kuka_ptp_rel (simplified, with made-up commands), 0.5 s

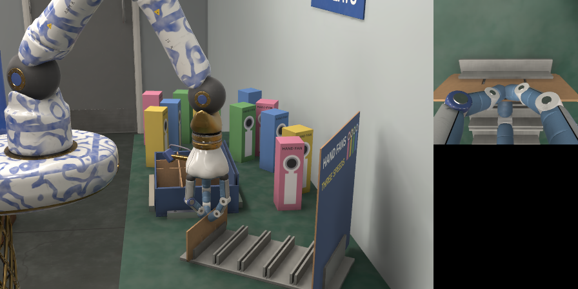R joints 35 35 6 118 -8 28 -46, 409 -206 76, 0 -1 -100, 92 39 0, 0, tips 0 -7 145, 5 2 146, -9 4 146. Torso joints 580. Base. Camera 244 -1251 569, 17 94 -31, 98 -17 0

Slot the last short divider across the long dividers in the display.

PTP_REL {A1 -1.77, A2 -9.18, A3 0.53, A4 2.81, A5 2.97, A6 5.91, A7 5.08}
GRIP(25.6)
